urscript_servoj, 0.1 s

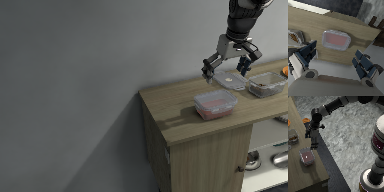R joints 12 57 62 5 46 -15, 707 -133 178, 28 0 -96, 1 100 0, 120. Torso joints 343. Camera 57 303 568, 84 -19 -51, -27 -96 -9
servoj([0.2162, 0.9921, 1.0781, 0.0811, 0.7994, -0.2532])
rq_move(0)
set_torso([0.343])

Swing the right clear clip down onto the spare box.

halt
